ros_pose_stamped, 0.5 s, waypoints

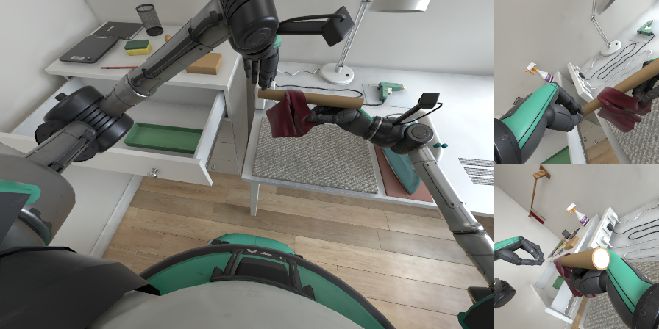R 471 -94 217, -25 96 -10, 97 25 0, 0, tips 15 39 125, 21 50 125, 4 48 126, -13 47 122, -27 49 109. L 480 35 290, 14 1 -99, -99 5 -14, 0, tips 13 -40 124, 22 -49 125, 4 -51 125, -13 -51 122, -27 -53 109. Base. Camera 126 12 534, 48 10 -87, 17 -99 -2
right_pose: {position: {x: 0.4710, y: -0.0935, z: 0.2172}, orientation: {x: -0.455, y: -0.587, z: -0.410, w: 0.529}}
right_gripper: {position: 0.0000}
right_thumb: {thumb_x: 0.0147, thumb_y: 0.0393, thumb_z: 0.1251}
right_index: {index_x: 0.0214, index_y: 0.0496, index_z: 0.1255}
right_middle: {middle_x: 0.0040, middle_y: 0.0477, middle_z: 0.1256}
right_ring: {ring_x: -0.0126, ring_y: 0.0474, ring_z: 0.1218}
right_little: {little_x: -0.0272, little_y: 0.0492, little_z: 0.1094}
left_pose: {position: {x: 0.4804, y: 0.0348, z: 0.2904}, orientation: {x: -0.688, y: 0.722, z: -0.045, w: 0.056}}
left_gripper: {position: 0.0000}
left_thumb: {thumb_x: 0.0135, thumb_y: -0.0404, thumb_z: 0.1238}
left_index: {index_x: 0.0218, index_y: -0.0491, index_z: 0.1252}
left_middle: {middle_x: 0.0036, middle_y: -0.0510, middle_z: 0.1250}
left_ring: {ring_x: -0.0128, ring_y: -0.0505, ring_z: 0.1218}
left_little: {little_x: -0.0274, little_y: -0.0531, little_z: 0.1092}
base: {forward: 0.0000, left: 0.0000, turn_left: 0.000}

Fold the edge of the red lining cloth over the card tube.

right_pose: {position: {x: 0.4709, y: -0.0935, z: 0.2173}, orientation: {x: -0.455, y: -0.588, z: -0.410, w: 0.529}}
right_thumb: {thumb_x: 0.0170, thumb_y: 0.0563, thumb_z: 0.1190}
right_index: {index_x: 0.0202, index_y: 0.0403, index_z: 0.1217}
right_middle: {middle_x: 0.0044, middle_y: 0.0434, middle_z: 0.1234}
right_ring: {ring_x: -0.0126, ring_y: 0.0473, ring_z: 0.1218}
right_little: {little_x: -0.0271, little_y: 0.0492, little_z: 0.1094}
left_pose: {position: {x: 0.4907, y: 0.0290, z: 0.2871}, orientation: {x: -0.680, y: 0.731, z: -0.038, w: 0.045}}
left_gripper: {position: 0.0502}
left_thumb: {thumb_x: 0.0140, thumb_y: -0.0134, thumb_z: 0.1236}
left_index: {index_x: 0.0219, index_y: -0.0800, index_z: 0.1265}
left_middle: {middle_x: 0.0036, middle_y: -0.0782, middle_z: 0.1249}
left_ring: {ring_x: -0.0119, ring_y: -0.0741, ring_z: 0.1217}
left_little: {little_x: -0.0276, little_y: -0.0795, little_z: 0.1094}
base: {forward: 0.0000, left: 0.0001, turn_left: 0.000}
